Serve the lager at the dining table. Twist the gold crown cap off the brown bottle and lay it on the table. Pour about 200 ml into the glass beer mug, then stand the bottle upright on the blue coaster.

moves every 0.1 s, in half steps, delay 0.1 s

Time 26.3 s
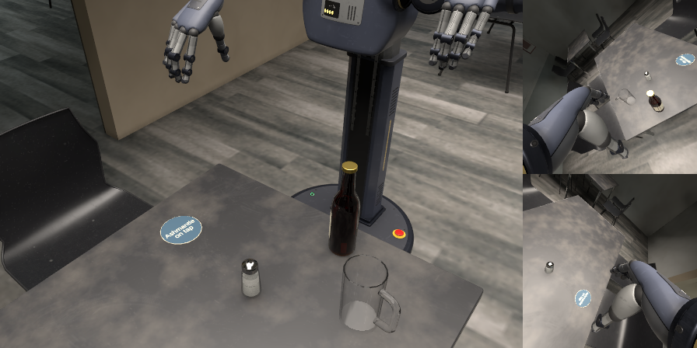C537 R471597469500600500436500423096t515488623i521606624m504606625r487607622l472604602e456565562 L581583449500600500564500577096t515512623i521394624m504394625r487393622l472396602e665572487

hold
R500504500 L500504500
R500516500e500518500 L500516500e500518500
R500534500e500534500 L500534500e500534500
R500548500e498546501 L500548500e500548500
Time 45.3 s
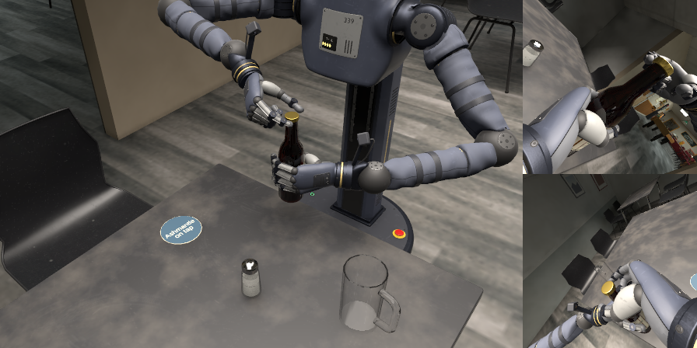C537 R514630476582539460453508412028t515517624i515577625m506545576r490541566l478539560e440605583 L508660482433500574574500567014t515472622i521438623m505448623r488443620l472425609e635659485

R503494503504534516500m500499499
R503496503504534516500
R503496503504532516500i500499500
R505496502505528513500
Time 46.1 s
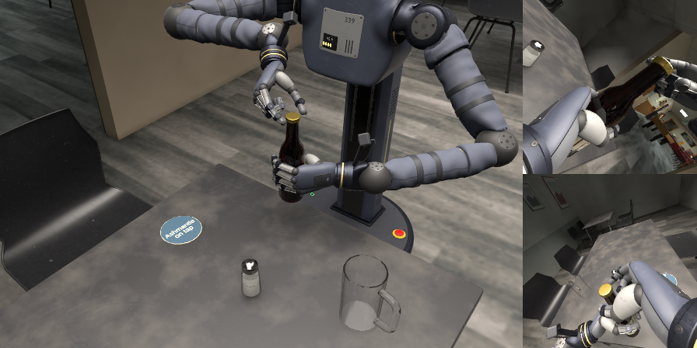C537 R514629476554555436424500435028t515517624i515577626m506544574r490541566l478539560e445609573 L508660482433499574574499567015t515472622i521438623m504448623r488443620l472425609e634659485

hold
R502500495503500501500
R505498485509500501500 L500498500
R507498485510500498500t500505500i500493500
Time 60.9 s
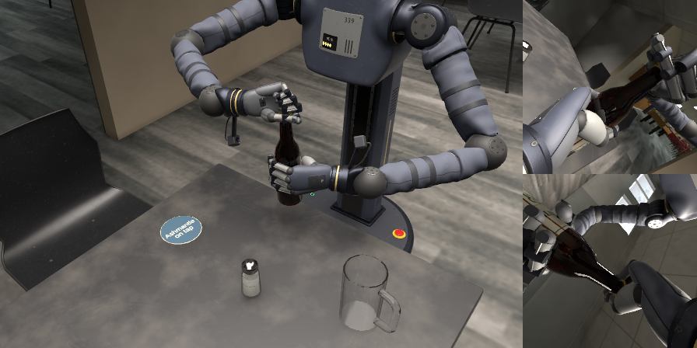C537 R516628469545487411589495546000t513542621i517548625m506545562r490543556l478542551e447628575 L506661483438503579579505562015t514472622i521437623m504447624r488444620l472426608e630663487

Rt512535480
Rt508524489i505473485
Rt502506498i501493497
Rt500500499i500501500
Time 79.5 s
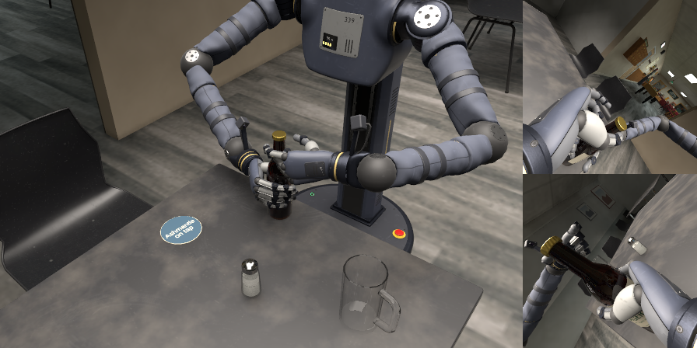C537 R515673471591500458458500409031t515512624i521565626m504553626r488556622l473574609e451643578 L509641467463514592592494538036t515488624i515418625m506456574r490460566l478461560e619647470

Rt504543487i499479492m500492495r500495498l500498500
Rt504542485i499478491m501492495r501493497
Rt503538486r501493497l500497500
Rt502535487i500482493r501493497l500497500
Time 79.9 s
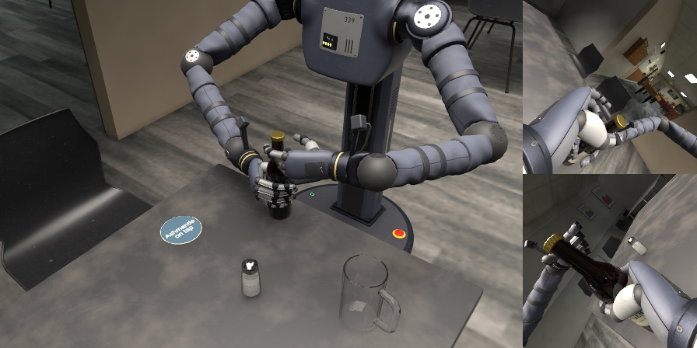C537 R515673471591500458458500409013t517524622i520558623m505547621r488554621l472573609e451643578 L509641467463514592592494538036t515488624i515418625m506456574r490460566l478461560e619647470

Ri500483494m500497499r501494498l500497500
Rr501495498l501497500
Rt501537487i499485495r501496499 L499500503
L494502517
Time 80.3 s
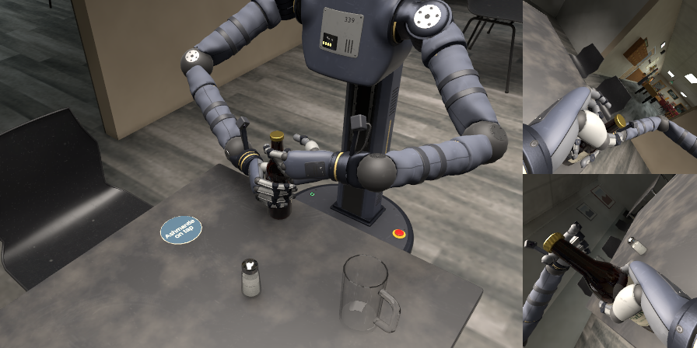C537 R515673471591500458458500409014t517523622i521557622m505547621r488553620l473571609e451643578 L509641468463514592592494538036t515488624i515418625m506456574r490460566l478461560e619647470

L489504534
L485504544
R500500500 L483506547t500495500i500504500
L482506543t500493500i500505500
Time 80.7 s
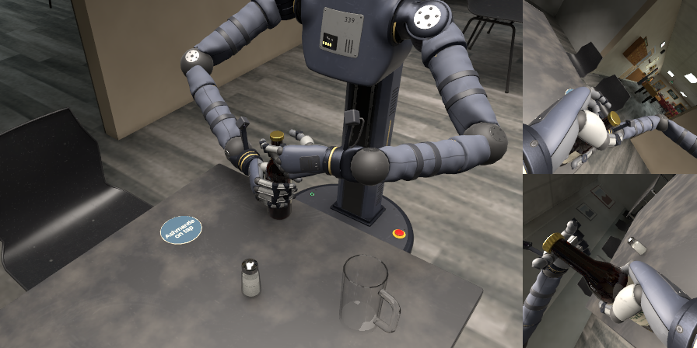C537 R515673471591500458458500409014t517523622i522557623m505547621r488554620l473571609e451643578 L506642475463514592592494538036t515488624i515418625m506456574r490460566l478461560e619648471

L484504538t501482498i501517498m500500498r500500498l500500498
L491502522t500497500i500504500m500500501r500500499l501500500
Ri498487496m500498499r500495498 L497504514t499503500i499498500r500500501
Lt499508501i499493501m500500503r500500501l500500501
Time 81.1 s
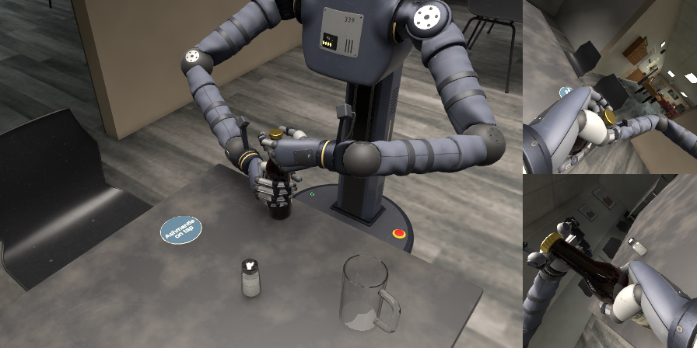C537 R515673471591500458458498409014t516522622i522556622m505547621r488554620l474572609e451643578 L504643480462514592592495539020t516477624i516428625m506456571r490460565l479461559e619649471

Lt500498500i500504500m500500503
Li500505500
Lt500494500i500505500
Lt500496500i500504500
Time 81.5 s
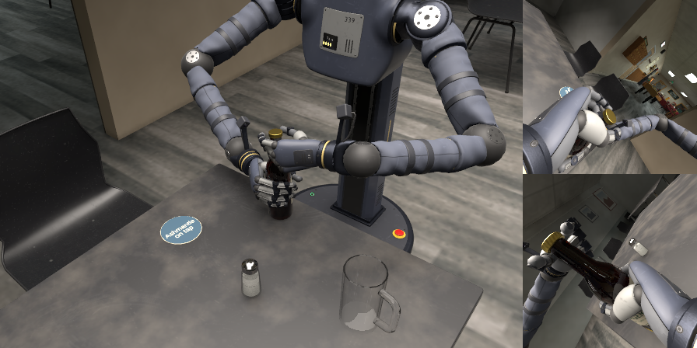C537 R515673471591499458458498409014t516523622i521557623m505547621r488554620l473572609e452643578 L504643480462514591592495539021t515479624i515428625m507456572r490460566l478461560e619649472

Lt500497500i500504500
Lt500497500i500505500
Lt500497500i500505500
Lt500497500i500505500
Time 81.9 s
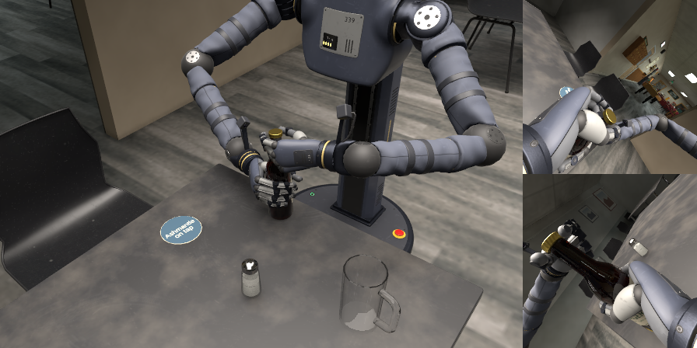C537 R515673471591499458458498409014t515523622i521557623m505547621r488554620l473572609e452644578 L504643480462514591592495539014t515474624i515433625m507456572r490460566l478461560e619649472

Lt500496500i500505500
Li500505500
Lt499496500i500505500
Lt500496500i501505500
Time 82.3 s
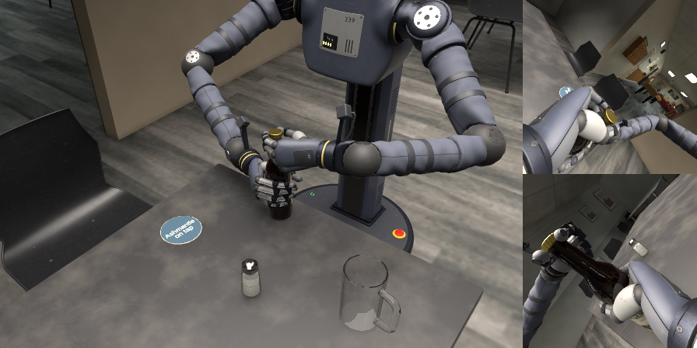C537 R515673471591499458458497409014t515523622i521557623m505547621r488554620l473572609e452643578 L504643480462514592592495539008t515471624i515438626m507456572r490460566l478461560e619649472

Lt500496500i500501500
Lt501493498i502510497m500500502
Lt502477491i504525489m500500499r500500498l501500498
Ri499488496 Lt505463481i508538478m500500497r500500497
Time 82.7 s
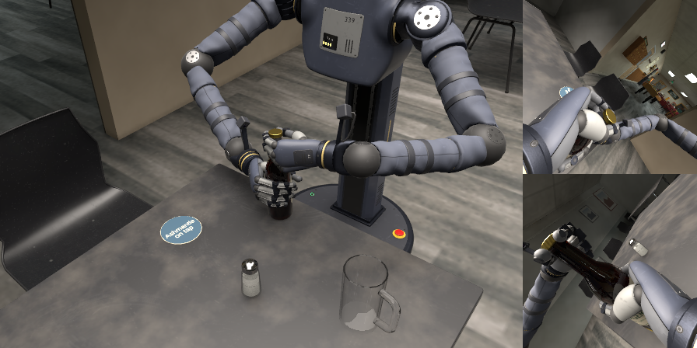C537 R515673471591499458458497409014t515523622i521557623m505547621r488554620l473572609e452643578 L504643480462514592592494539003t515468624i517442625m507456571r490460566l478461559e619649472

R499504498506502498500 L498502505500500500500t505460479i507538476m500500497r500500497l501500497
R499504496506514498500 L498500505501490502500i505533479m500499498r500500497
R496504495504526499500e526574546 L498500505500480500500t505463481i506530482m500500499r500500497l501500498
R496502495504532499500e535582549 L500500506500476500500t505463480i506528482m500501499r500500497l501500498
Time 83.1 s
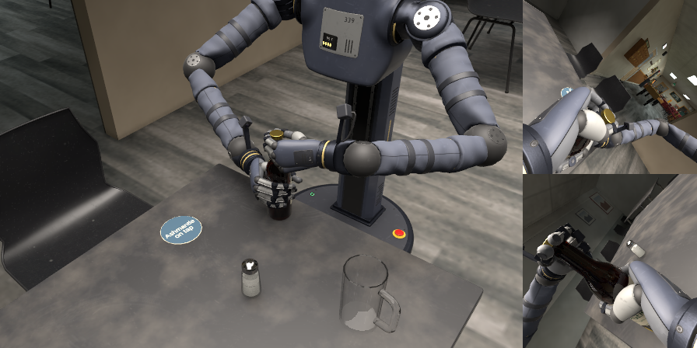C537 R514673470587500451451498413014t515523622i521557623m505547621r488554620l473572609e453647580 L503643480458514590590495543000t516465623i517449622m507453565r490460562l479461556e620649472

R496502495504532499500 L499500503502476499500r500500497l500500498
R496502495503532497500 L498500501502474499500e534482500
R495502493501536497500e520522501 L496500501502472499500i506527484m500502500r500499497l500500498
R495504493502538499500 L497502503503470501500
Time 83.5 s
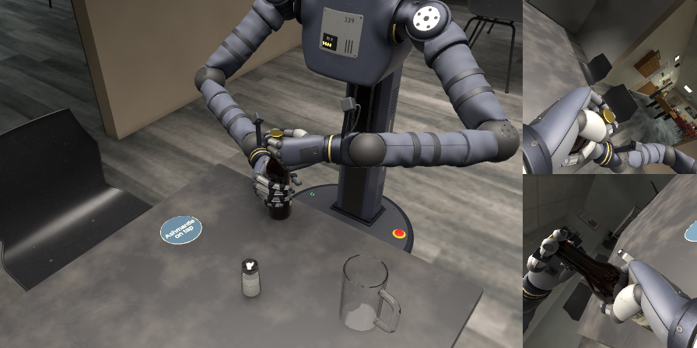C537 R513673468572499431431499428014t515523622i521558623m505547621r488554620l473572609e460661588 L502643480442515580580495559000t515466622i518450622m507452563r490460559l479461554e628646472

R495504493504540499500 L499502503503470501500
R495504493504536499500 L498502501502472499500t507463480r499499499l500499498
R498504494502528499500 L498502501503478501500
R500504496501522497500 L498500511503486503500e507482495
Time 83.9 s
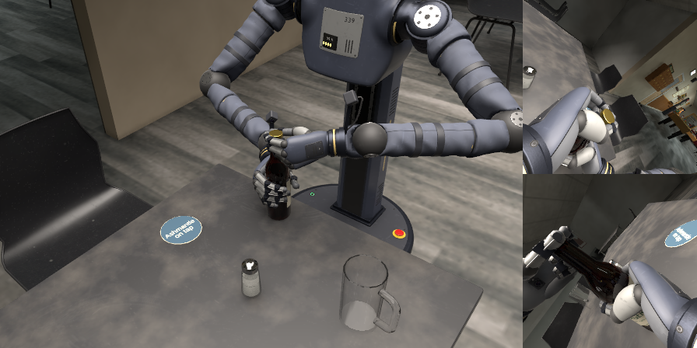C537 R511673467557500418418499443014t516523622i521558623m505547621r488554620l473572609e462663586 L502643479430515570570495571000t515465622i517450622m506452563r490459557l479460552e631640470

R500504496501522497500 L499500509503486501500r500499499l500499499e503540520
R498504494501526497500 L500502500504480499500e501580542
R496506491503534497500 L500504489504472499500
R495506491504538499500 L498504490503468501500
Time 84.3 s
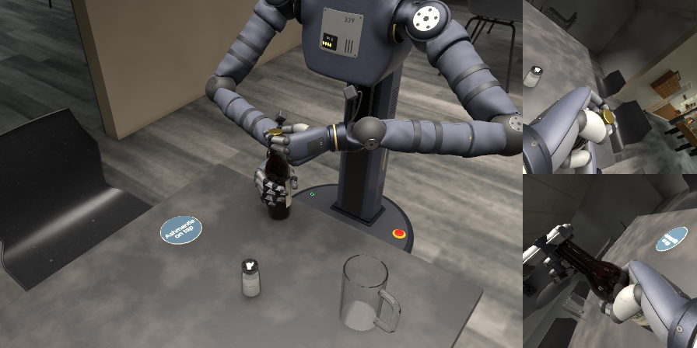C537 R510673467544499410410499456014t516524622i521558623m505547621r488554620l473572609e466666585 L501643480424515563563495578000t514466622i517450622m507453562r490458556l478459551e632644473

R495506493504540499500 L498502494503466501500
R496506495503542497500t501536488l501497499e557526470 L497502497503466501500t508462480i506525485r500499500l500499500
R497504497501540497500 L497502497503466501500
R499504496501528497500 L499502498505476502500
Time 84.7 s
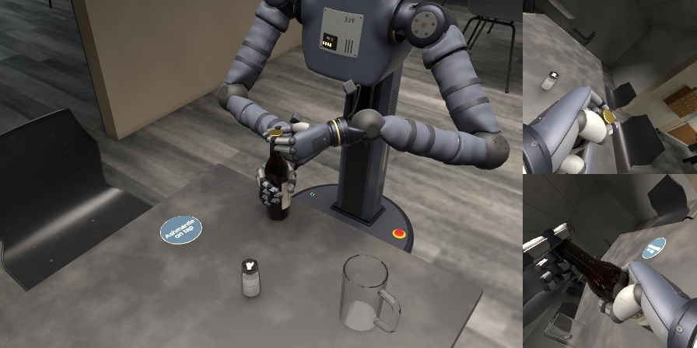C537 R507673466519500402402499481014t516524622i521559623m505547621r488554620l473572609e476671581 L501643478412516545545496589000t516466622i517451622m506452563r490458556l478458551e630661484

R503504497501514497500m500497498l501497500 L498502501505488502500
hold
hold
L498502501t506466484i505522488
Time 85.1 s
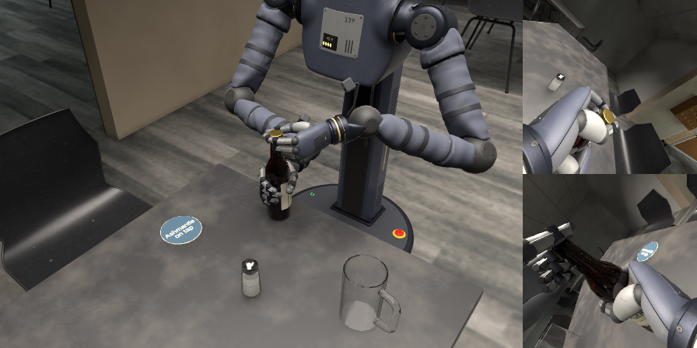C537 R507673465510500401401500490014t516524622i520559623m505547621r488554620l473571609e481673578 L501643478409514539539496592000t516466622i517451622m507453562r490457556l478458551e627669491

Lt503483494i502510495m500501501
Lt500501500i500501500m500500501
Lt500501500i500499500
Rt499535488 Lt500502500i499498500
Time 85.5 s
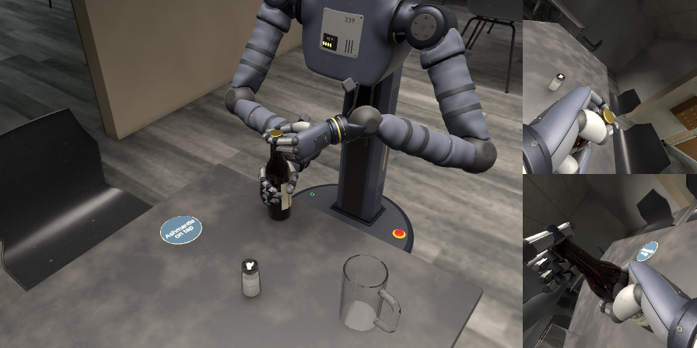C537 R507673465510500400400500490014t517524622i520559623m505547621r488554620l473571609e481673578 L501643478409514539539495592004t515469622i517448623m507452562r490457556l478458551e627669491

L498502501502498499500t501502500i500498500
Lt501510501i499486502m500500502r500502502l500501501
Lt500517501i499476502m500502506r500501504l501502505
Lt499512502i498481502m500504511r500503505l501503505
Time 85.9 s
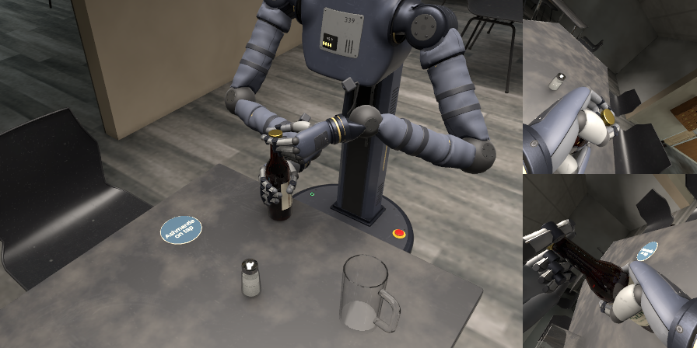C537 R507673465509500400400500491014t517524622i520559623m505547621r488553620l473571609e481673578 L501643478409514539538495592013t516475623i516440624m507452563r490458557l478458551e627669491

Lt499505501r500501506l501502505
Ri500487496l501497500 Lm499503511l500500503
Li500499500m499501510r500499503l500500503
Li500499500m499500509r500500502
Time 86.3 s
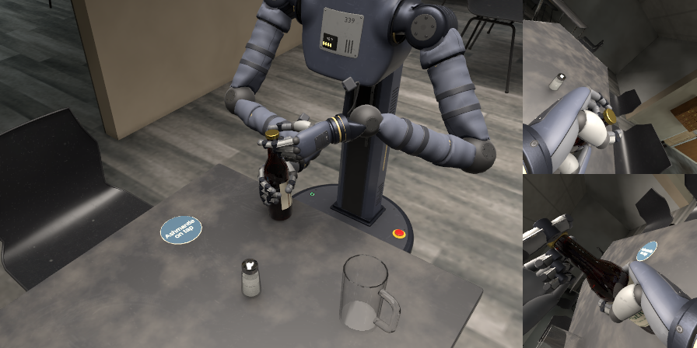C537 R506673465509499400400501491014t518525622i520560623m505547621r488553620l473570609e481673578 L501643478409514538538495592027t515483624i515425625m506458572r490460564l478461557e627669491

Rt495534488 L505502496499504498500m500498508r500500502
L518500491497510497500m500498507l501500501
R504504500i500484496 L517498489493520494500m500498506
L510498492489528493500
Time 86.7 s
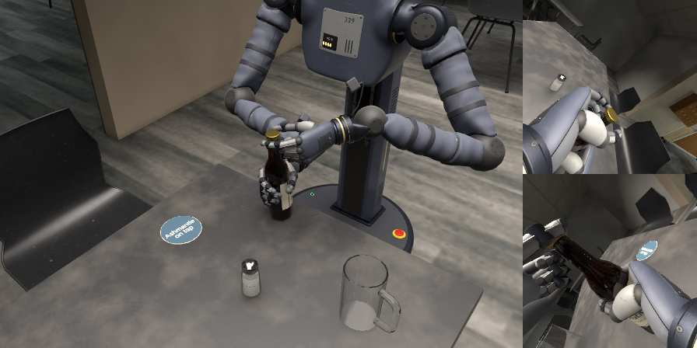C537 R507673465510500400400501490014t517525622i521560623m505547621r488553620l473570609e481673578 L504643477412517545545496589027t515483624i515424625m506457581r490460566l479461559e632661485

L503498492488532492500m500499502
L502498493488532492500m500500498
L503496490488528492500m500500496
L503496490488526492500m500501495
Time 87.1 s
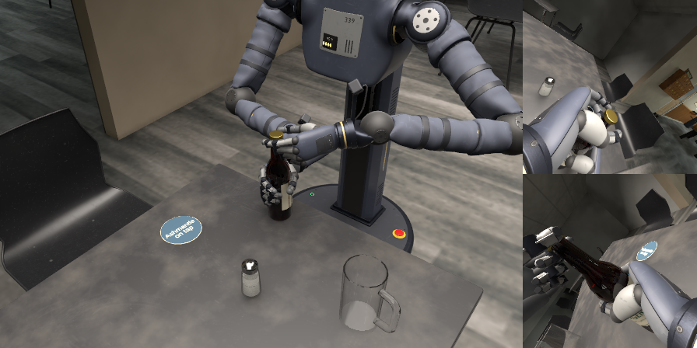C537 R507673465509500400400500491015t516524622i522560624m505547621r488553620l473570609e481673578 L505643476424525560562500579028t515483624i515424625m506456581r490460566l479461559e636644474

L500496494488528492500m500500497e486484486
L499496498488530492500m500501498
Rm500498500r500497499 L498498501488532492500m500500498
L497496499486534492500m500500498
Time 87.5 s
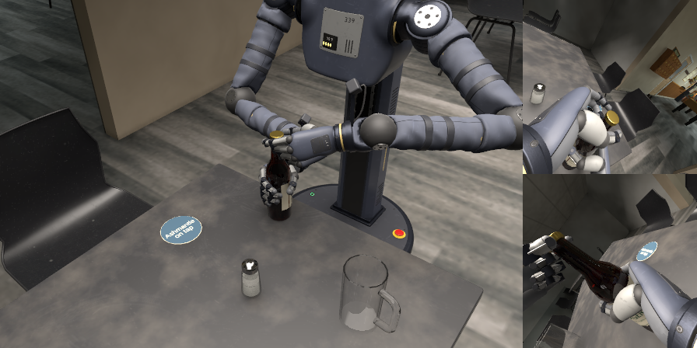C537 R507673465509500400400500491015t516524622i522560624m505547621r488553620l473571609e481673578 L506642475441536572578502562027t515483624i515424625m506457577r490460566l479461559e631639470

L496496500486534492500
L496496500488532492500m500499499
L498498501488532492500
L498498501488532492500m500500499
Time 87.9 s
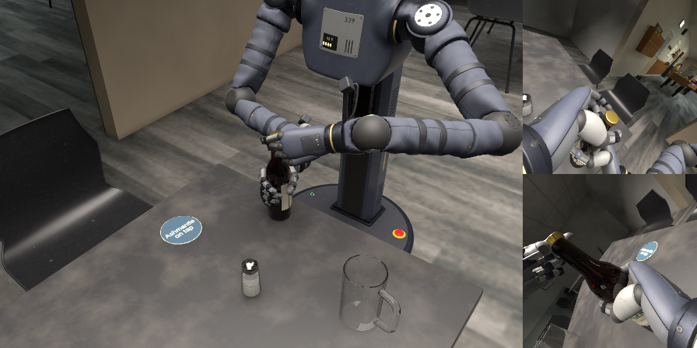C537 R507673465509500400400500491015t516524622i522560624m505548622r488554620l473571609e481673578 L506642475460545580590502544028t515483624i515424625m506456575r490460566l479461559e624640468

L496496500488530492500
L496496500489526493500
L498498501490522495500
Rt497535488m500497498l500497500
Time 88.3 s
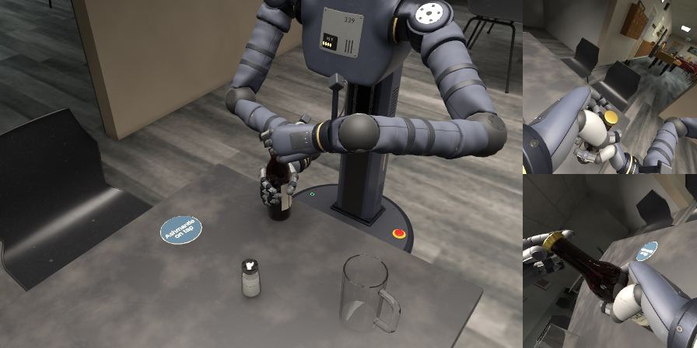C537 R507673465509500400400500491015t516524622i522560624m505548622r488554620l473571609e481673578 L506642476481554582597500522027t515483624i515424625m506457574r490460566l479461559e612638465

L500500500
hold
hold
L499500498t500495500i500505500
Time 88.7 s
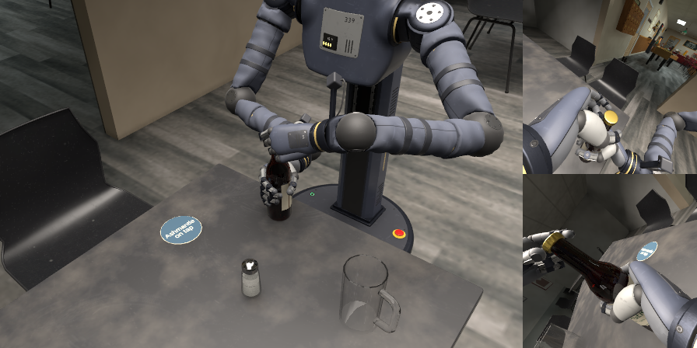C537 R507673465509500400400500491015t515524622i522560624m505547621r488554620l473571609e481673578 L506642475482554582598500521027t515483624i515424625m506457574r490460566l479461559e612638465

hold
L499500498
L499500498500498500500t500496500i500505500
L500500500500484500500
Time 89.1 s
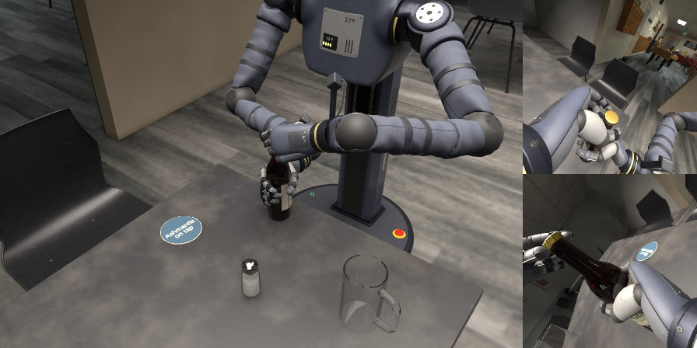C537 R507673465509500400400500491015t515524622i522560624m505547621r488554620l473571609e481673578 L506642475482554582598500521021t515478624i515428625m506457574r490460566l479461559e612638465

L503500501500470500500t500496500i500505500
L505500502500462500500t500496500i500505500e560484505
Rt499536487 L505500502500460500500t500496500i499500500
L505500502500460500500t500496500i500499500
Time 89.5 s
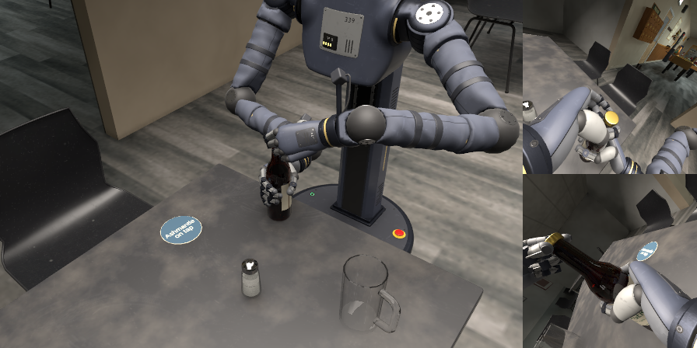C537 R507673465509501400400500491015t514524622i522560624m505547621r488554620l473571609e481673578 L506642475465555576591500542015t515474624i515432626m506457574r490460566l479461559e620636465

L503500503500460500500t500498499i501505499
L503500503500462500500t500495499i501511498m500500498r500500498l500500498
L503498503502462499500t500494498i501512497m500500497r500500497
L501500504502462499500t501493498m500500497l501500497
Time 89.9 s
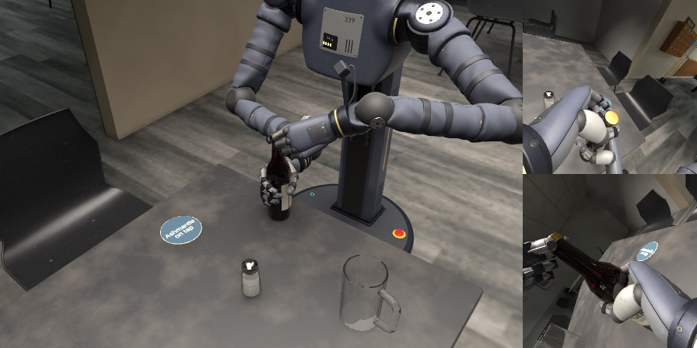C537 R507673465509501400400500491015t514524622i522559624m505547621r488554620l473571609e481673578 L506642475445555563575500566013t515473624i515433626m506457573r490459565l479461558e630632467

L501500504500460500500t501492498m500500497r500500497
L501500504500460500500i501509498m500500497r500500497l501499498
L503498503500460500500t501491498i501510498m500500497l500500498
Rt500536487i499486495l500497500 L501498504500460500500m500500497r500500497l500500498
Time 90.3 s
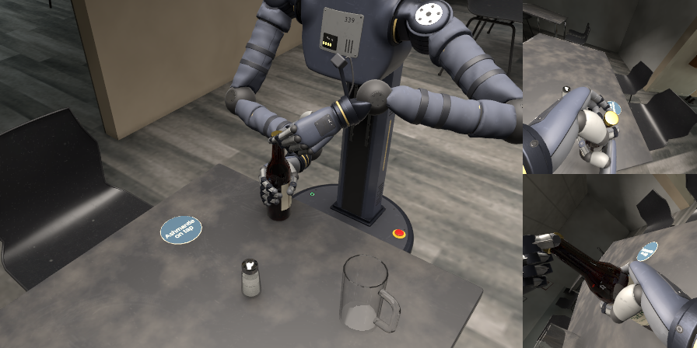C537 R507673465509500400400499491015t514523622i522559624m505547621r488554620l473571609e481673578 L506642475429555545554500584013t515473624i515434625m506457569r490460561l479460556e633632468

L501498504500460500500t502491498m500500497l500500498
L501500504500460500500m500500497r500499497l500499498
Rt501536487i499488496r501496499 L501498502500462500500
L501490502500476500500m500499498l500499498
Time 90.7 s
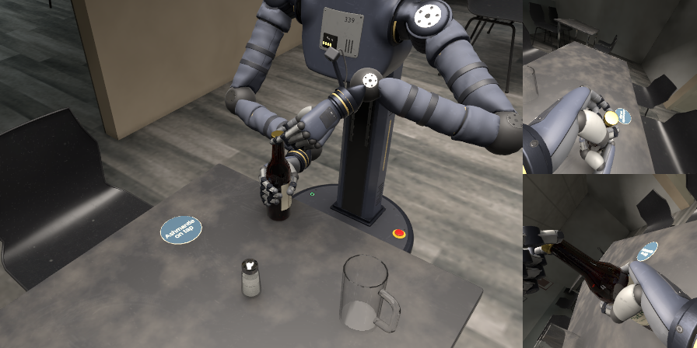C537 R507673465509501400400499491014t515524622i522558623m505547621r488554620l473572609e481673578 L506642475419554521524500597013t515473624i515434626m506457565r490459558l479460553e625642469

L500482500m500499498r499499498
L502470499
L504462500
L503474501
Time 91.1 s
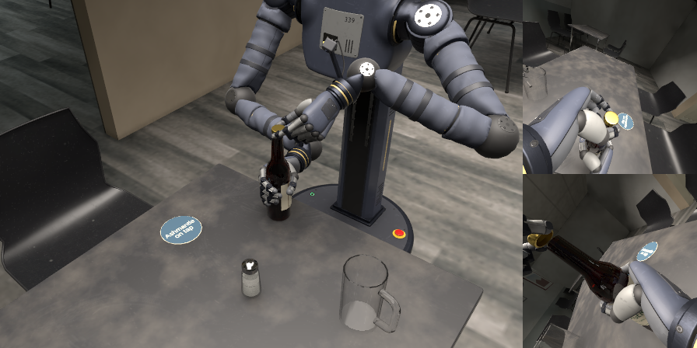C537 R507673465509500400400500491014t515524622i522558623m505547621r488554620l473572609e481673578 L507636475418554517521500598013t516473624i515434626m506456563r490458556l478459551e622641468

L500490500
Ri499489498
hold
Rt500527492i499491498m500498499r500497499l500498500 L504500499
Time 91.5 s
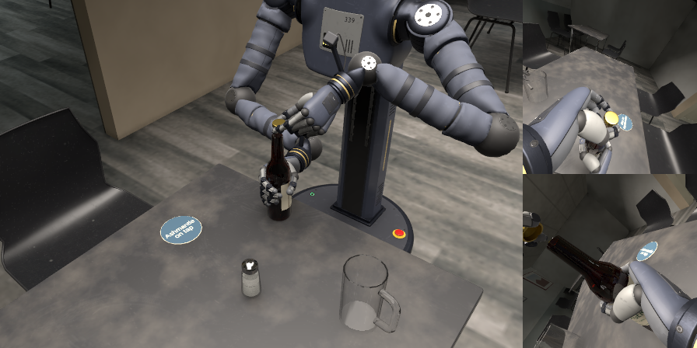C537 R507673465509500400400500491015t515524622i522560624m505547621r488554620l473572609e481673578 L507634475418555517521500598013t516473624i515434626m506456563r490458556l478459551e622640468

Rt500509498i500495498m500499500r500499500l500499500 L526496495499502498500
Rt500499500i500498499m500501500r500501500l500501500 L551496487498506494500e569462506
Rt499499500i500500499m500502500r500502500l500502500 L565514475496510491500e596444515
Rt499502500i500500499m500501500r500501500l500501500 L566536465496512489500
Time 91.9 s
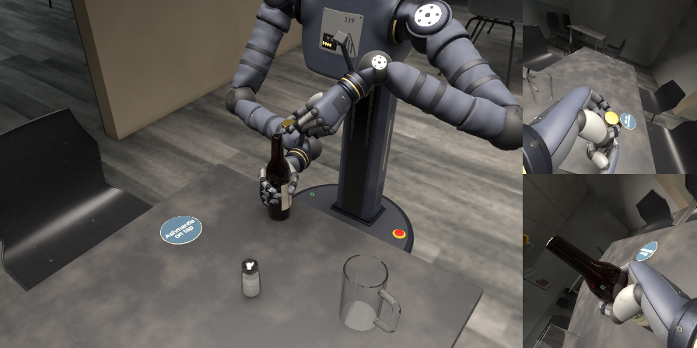C537 R507673465509500400400500491019t516520622i522560624m505548621r488555620l473572609e481673578 L514634473420557519523500597013t516473624i515434626m506456563r490458556l478459551e629637468

Rt499502499i500501499m500502500r500502500l500502500 L556562455495514487500
Rt500499499i500504500m500504500r500504500l500504500 L544580451495514487500
Rt499491501i500515502m500521503r500515501l500510500 L534590449495514487500
Rt499494502i500511502m500516503l500505500 L528594451497514486500
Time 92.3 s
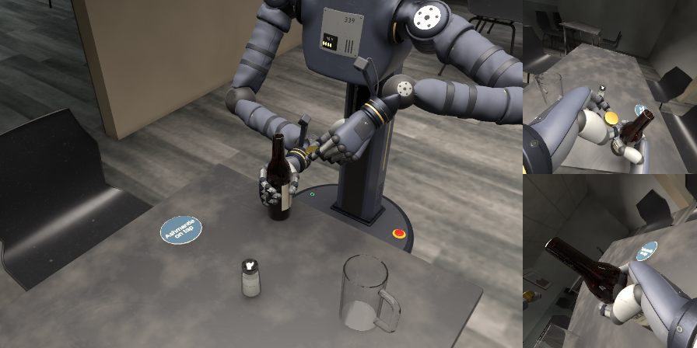C537 R507673465509500400400500491028t515517622i522566623m505555622r488561621l473578609e481673578 L526651462429566525534501594013t516473624i515434626m506456563r490458556l478459551e650626475

Rt499488502i500513502m500523503r500517501l500508500 L527594451496512489500
Rt500498501i500504501m499511501r500509500l499500500 L525594452496510489500t500491498i502510497m500499499r500499499l500499499
Rt500494501i500509501m499514501r500512500l499505500 L520590456496510489500
Rt501500500i499504500m499506500r500505500l499500500 L516584464496510491500
